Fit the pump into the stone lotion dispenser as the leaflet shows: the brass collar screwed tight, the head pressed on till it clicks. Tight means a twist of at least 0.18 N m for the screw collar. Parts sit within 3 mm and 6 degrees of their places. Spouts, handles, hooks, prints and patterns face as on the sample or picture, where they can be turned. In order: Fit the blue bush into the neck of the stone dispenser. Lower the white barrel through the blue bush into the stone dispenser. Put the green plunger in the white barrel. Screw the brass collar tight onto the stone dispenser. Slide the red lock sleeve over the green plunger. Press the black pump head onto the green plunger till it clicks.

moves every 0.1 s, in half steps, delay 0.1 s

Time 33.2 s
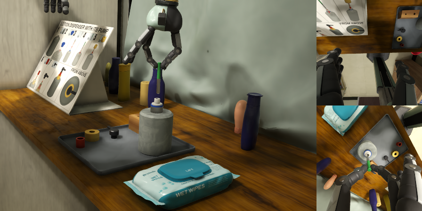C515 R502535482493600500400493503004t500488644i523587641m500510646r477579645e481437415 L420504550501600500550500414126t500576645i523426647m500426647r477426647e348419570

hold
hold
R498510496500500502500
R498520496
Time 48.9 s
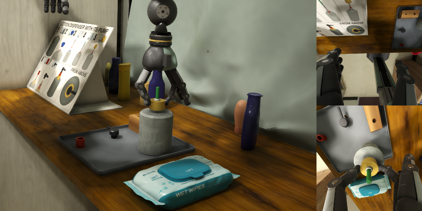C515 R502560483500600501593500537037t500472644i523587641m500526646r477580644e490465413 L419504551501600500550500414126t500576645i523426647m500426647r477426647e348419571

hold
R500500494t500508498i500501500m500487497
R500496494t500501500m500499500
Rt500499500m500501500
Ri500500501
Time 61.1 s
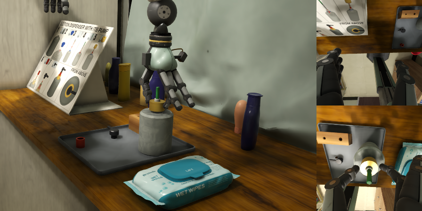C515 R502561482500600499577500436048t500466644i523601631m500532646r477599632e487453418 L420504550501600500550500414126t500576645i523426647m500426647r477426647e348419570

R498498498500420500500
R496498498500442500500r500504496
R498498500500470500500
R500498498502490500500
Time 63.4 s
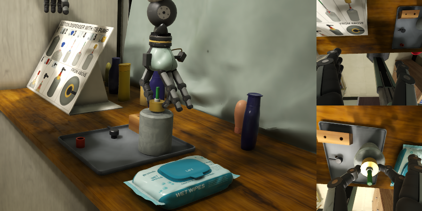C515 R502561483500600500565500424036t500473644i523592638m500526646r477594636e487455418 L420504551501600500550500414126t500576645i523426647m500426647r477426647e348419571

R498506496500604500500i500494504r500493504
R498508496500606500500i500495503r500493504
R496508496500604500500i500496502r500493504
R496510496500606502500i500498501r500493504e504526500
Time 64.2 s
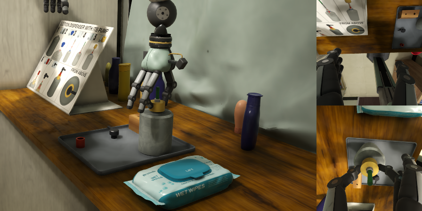C515 R503561483501600499423500436036t500473644i523581644m500526646r477579645e489463415 L419504550501600500550500414126t500576645i523426647m500426647r477426647e348419571

R496512498500604500500i500497501r500499500e502514500
R498512498502604500500e500506504
R498512498500606500500e500506504
R498512498500604500500e500508506
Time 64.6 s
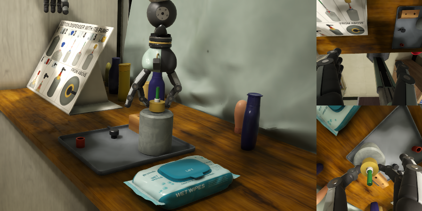C515 R502561482501600500401501511036t500473644i523578645m500526646r477578645e489463415 L419504550501600500550500414126t500576645i523426647m500426647r477426647e348419571

R498512500500604500500e500508506
R498512500500594500500e498498508
R498512500500578500500e500504504
R498512498500566500500e502512500
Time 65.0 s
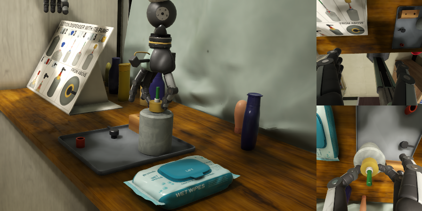C515 R502561482500600499433501575036t500473644i523578645m500526646r477578645e489463415 L419504550501600500550500414126t500576645i523426647m500426647r477426647e348419570

R500512498500560500500e502514500
R500512500500560500500e498502510
R500512500500558500500e498500510
R500512498500560500500
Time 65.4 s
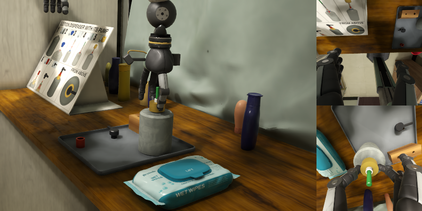C515 R502562483500600500474501597036t500473644i523578645m500526646r477578645e489463415 L419504550501600500550500414126t500576645i523426647m500426647r477426647e348419570

R500512498500560500500
R500512498500560500500e498500508
R502512498500560500500e498498508
R502512498500560500500e500508506
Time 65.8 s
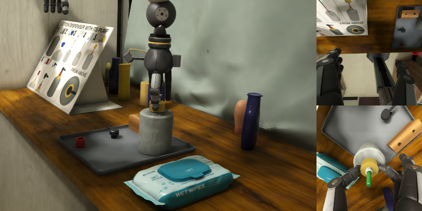C515 R502562483500600500519500598035t500473644i523578645m500526645r477578645e489463415 L419504550501600500550500414126t500576645i523426647m500426647r477426647e348419570

R500500498500490500500e500502502
Re498496504
hold
hold
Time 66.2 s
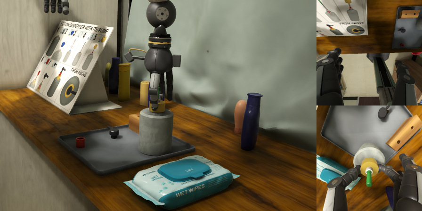C515 R502562483500600500520500598035t500473644i523578645m500526646r477578645e489463415 L420504551501600500550500414126t500576645i523426647m500426647r477426647e348420570

hold
R500504498500500500500
R500508498500502500500
R500510498500506500500
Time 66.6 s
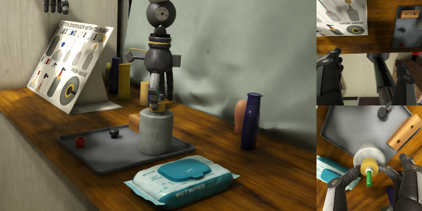C515 R502562483500600500522500598035t500473644i523578645m500526646r477578645e489463415 L419504550501600500550500414126t500576645i523426647m500426647r477426647e348420570

R500512498500510500500 L500500498
R500512496500512500500
R500512496498512500500
hold
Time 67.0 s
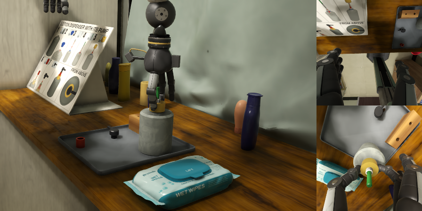C515 R502562483501600500530499595035t500473644i523578645m500526645r477578645e489464415 L419504550501600500550500414126t500576645i523426647m500426647r477426647e348420570

hold
R500510496500502500500
hold
hold
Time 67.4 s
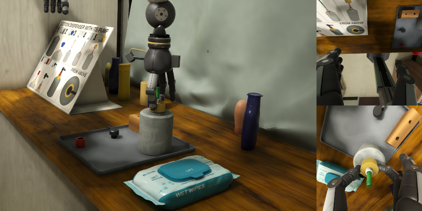C515 R502562483501600500532500595035t500473644i523578645m500526645r477578645e489464415 L419504550501600500550500414126t500576645i523426647m500426647r477426647e348420570

R500504496t500525491m500463484
R500498496t500509498m500486497
R500498496t500499500m500499500
Rm500499500
Rm500499500
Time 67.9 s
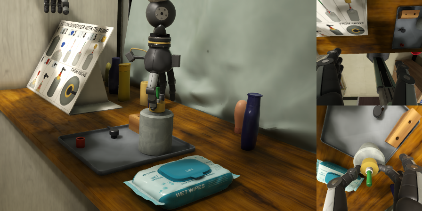C515 R502561483501600500532500595038t500472644i523578645m500527646r477578645e489464415 L420504551501600500550500414126t500576645i523426647m500426647r477426647e348420570

Rt500500499m500499500
Rt500498500m500502500
Rt500495500i500508496m500504500r500508496
Rt500494501i500514492m500505500r500516491
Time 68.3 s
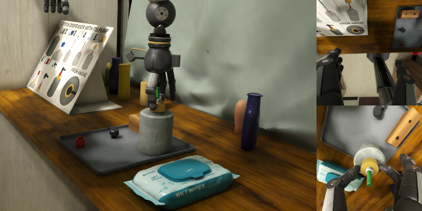C515 R502561483501600500532500595042t500470644i523578645m500530646r477578645e489464415 L420504550501600500550500414126t500576645i523426647m500426647r477426647e347420570

Rt500496501i500514492r500517490
R498494498i500513492m500502500r500515490
R496478498i500510493r500510493
R488464501500498500500i500509493r500507495e494468502
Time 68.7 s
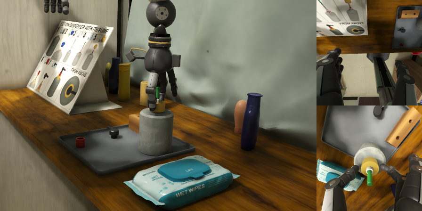C515 R502561482501600499532500595051t500465645i523595635m500534646r477597633e489463415 L420504550501600500550500414126t500576645i523426647m500426647r477426647e348420570

R460464500502492500500e492458500
R432474499502486500500i500504497r500501499e494470498
R412490498502476500500r500501499
R402504498502468502500r500502498
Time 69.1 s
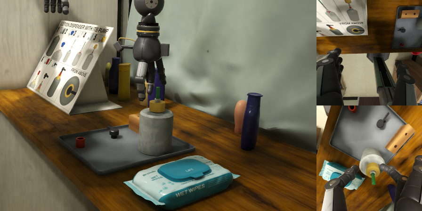C515 R492555483501600500524499597051t500465645i523603629m500534646r477601631e488456413 L420504550501600500550500414126t500576645i523426647m500426647r477426647e348420570

R406516498502466502500
R410524498502464500500
R418528500502466500500e499512524
R420534499502466502500e499514526
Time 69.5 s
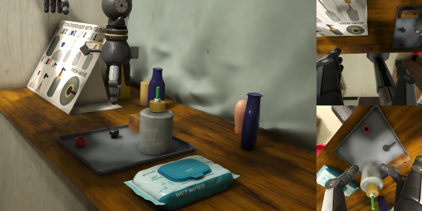C515 R472559482501600502498498600051t500465645i523603629m500534646r477601631e488458415 L420504550501600500550500414126t500576645i523426647m500426647r477426647e348420570

R418542498502464502500e501524528
R424552495502466502500e503544528
R434564497502470502500
R450568498502476502500
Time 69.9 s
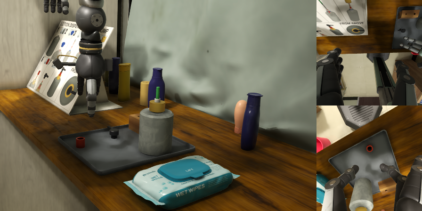C515 R455569482499600503473496596051t500465645i523603629m500534646r477601631e488463421 L419504550501600500550500414126t500576645i523426647m500426647r477426647e348420570

R472558499502484500500
R490540498
R498520496
hold
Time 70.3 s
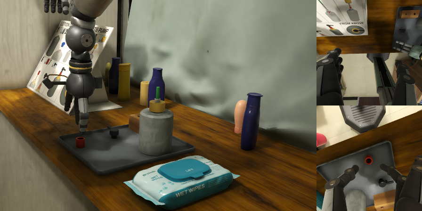C515 R450580482498600504463496593051t500465645i523603629m500534646r477601631e488473426 L420504551501600500550500414126t500576645i523426647m500426647r477426647e348420570

hold
hold
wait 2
R500508500t500501500r500502498
R500520500t500504500m500496500
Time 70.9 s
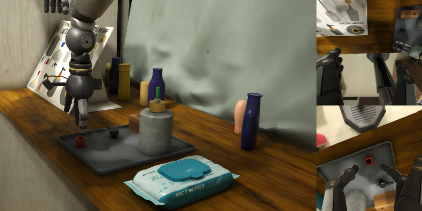C515 R450581482498600504464495593051t500465645i523603629m500534646r477601631e488473426 L420504551501600500550500414126t500576645i523426647m500426647r477426647e348420570

R500532498t500505500
R500538498t500505500m500496500
R498534498t500501500m500499500r500502498
R498526498t500508498i500499501m500488498r500501499
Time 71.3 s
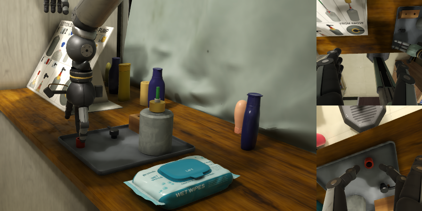C515 R450587483498600504464496593044t500469645i523603629m500530646r477600631e488478427 L420504551501600500550500414126t500576645i523426647m500426647r477426647e348420570

R498512498t500502500i500500499m500499500r500502498
Rt500503500m500497500
Rt500499501m500502501r500504496
Ri500502498m500501501
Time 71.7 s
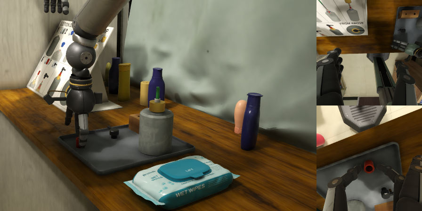C515 R450591483498600504464495593036t500472645i523600631m500526646r477600632e487481428 L420504551501600500550500414126t500576645i523426647m500426647r477426647e348420570

Rt500501500m500500501r500503497
Rt500505500m500495500
hold
Rt500505500m500494500
Rt500505500m500495500
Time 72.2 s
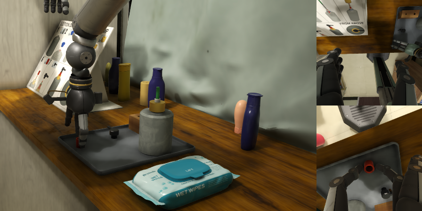C515 R450591483498600504464495593029t500476645i523599633m500523647r477599632e487480428 L420504551501600500550500414126t500576645i523426647m500426647r477426647e348420570

Rt500505500m500495500
Rt500505500m500495500
Rt500501500m500499500
Rt500504498i500503497m500493497r500502498
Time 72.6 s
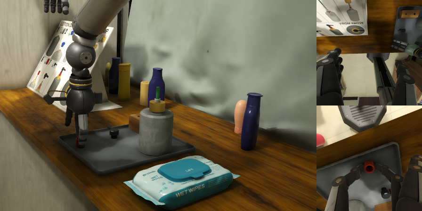C515 R450590483498600504464495593021t500480645i523599633m500519647r477599632e487480428 L420504551501600500550500414126t500576645i523426647m500426647r477426647e348420570

Rt500508497i500499500m500486495r500499501
R500496498t500511496i500496503m500483493r500496503
R504482498500498500500i500495504r500494504e500484500
R512466497500496500500t500511496i500496503r500494504e504468494
